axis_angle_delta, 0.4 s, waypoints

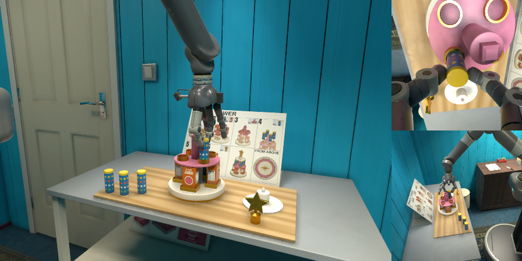R 676 -48 207, 7 1 -100, 98 17 7, 26, tips 0 -25 176, 30 95 176, 0 24 178, -30 94 176. Camera 38 -522 393, 77 61 -19, 62 -78 1

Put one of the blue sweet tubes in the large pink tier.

position: -0.4 0.5 2.7; gripper: 3.6; thumb: 0.0 -0.7 0.0; index: 0.0 0.7 -0.4; middle: 0.0 0.6 0.0; ring: 0.0 0.7 -0.4
